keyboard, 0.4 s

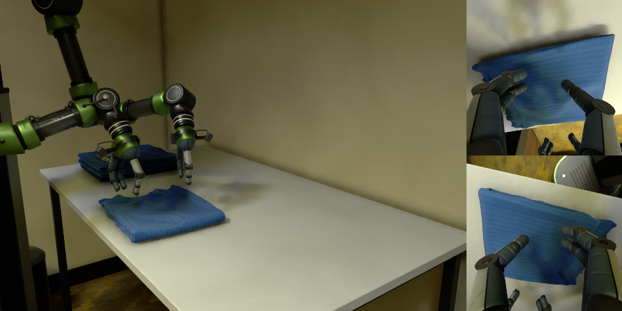R -296 369 1127, 0 100 0, -78 0 62, 49, tips 0 -34 145, 12 33 146, -12 33 147. L -144 368 1228, 0 100 0, 26 0 -96, 54, tips 0 36 145, 12 -35 147, -12 -35 147. Base. Camera 475, 0 24 97, 100 1 0

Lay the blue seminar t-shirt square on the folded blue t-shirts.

R> d20 f4 s39 e7 L> d31 f4 s39 q8
